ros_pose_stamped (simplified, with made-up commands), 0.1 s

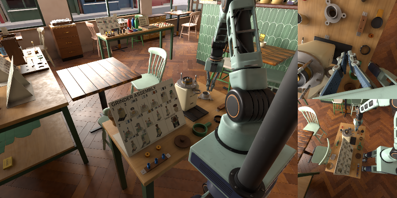R 391 -337 188, 0 0 -100, -87 -50 0, 7. Base. Camera -136 486 734, 68 -46 -57, -58 -82 -3
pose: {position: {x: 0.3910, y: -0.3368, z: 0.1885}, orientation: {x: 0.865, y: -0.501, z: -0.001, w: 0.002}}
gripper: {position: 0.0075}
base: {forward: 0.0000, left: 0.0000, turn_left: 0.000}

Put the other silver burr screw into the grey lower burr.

pose: {position: {x: 0.4062, y: -0.3055, z: 0.2249}, orientation: {x: 0.865, y: -0.501, z: -0.004, w: 0.000}}
gripper: {position: 0.0004}
base: {forward: 0.0000, left: 0.0001, turn_left: 0.000}
